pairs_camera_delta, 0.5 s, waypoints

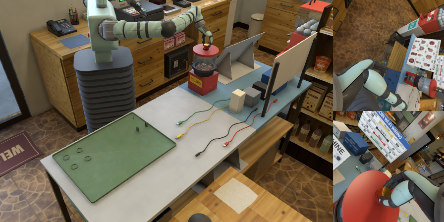R 246 -405 1728, -1 79 61, 70 44 -56, 21, tips 13 22 104, 20 55 106, 5 56 105. L -171 -728 2048, 56 57 -59, -32 -51 -80, 81, tips 13 10 103, 18 -89 104, 3 -90 105. Base. Camera 1063, 1 -79 -62

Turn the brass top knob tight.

R: position x=-1 y=+0 z=-1 rotation rx=-0.1 ry=-7.6 rz=-5.9 grip=+5 thumb thumb_x=+0 thumb_y=-2 thumb_z=+0 index index_x=+0 index_y=+3 index_z=+0 middle middle_x=+0 middle_y=+3 middle_z=+0 | L: position x=+0 y=+0 z=-1 rotation rx=+0.5 ry=+0.5 rz=+0.4 middle middle_x=+0 middle_y=+0 middle_z=+0 | base forward=+0 left=+0 turn_left=+0.0
